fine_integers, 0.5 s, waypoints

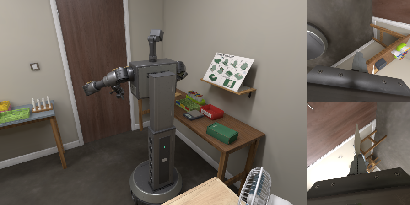R 477 -69 202, 66 64 -40, -50 -2 -87, 0. L 497 149 160, 35 -40 -85, 73 -45 51, 0. Base. Camera -1284 623 928, 82 -39 -41, -43 -90 -1
47715,-6901,20212,-16745,10735,-2969,26,49722,14873,16004,22910,12158,1669,0,0,0,0

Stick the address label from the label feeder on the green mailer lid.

47737,-6892,20207,-16742,10737,-2972,0,49719,14904,16010,22906,12156,1666,0,-2636,24,-221
